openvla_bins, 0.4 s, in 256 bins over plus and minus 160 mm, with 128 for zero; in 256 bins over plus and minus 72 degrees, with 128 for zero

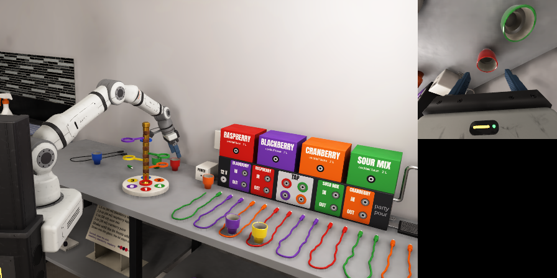R -172 72 1878, 27 88 38, -42 -25 87, 80. Base. Camera 1518, 5 -97 -26

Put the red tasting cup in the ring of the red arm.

126 141 132 129 129 129 152 128 128 128
